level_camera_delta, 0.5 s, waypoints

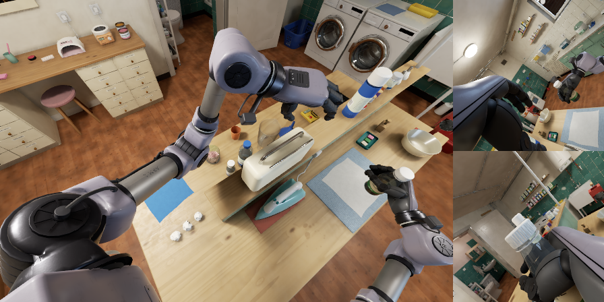R 459 511 234, -64 15 75, 75 -7 66, 0, tips 15 37 121, 21 54 123, 5 44 119, -11 49 120, -31 63 108. L 194 313 286, 45 87 22, -89 41 21, 63, tips 15 -8 125, 24 -86 125, 5 -86 125, -14 -86 122, -36 -85 110. Base. Camera 921, 0 86 51, 100 0 0

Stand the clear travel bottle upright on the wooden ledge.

R500500500500500500500t501514496i500492497m500499499r500498500l497498500 L500501499500500500501t500500500i500500500m500500500r500501500l500500500 B593514626
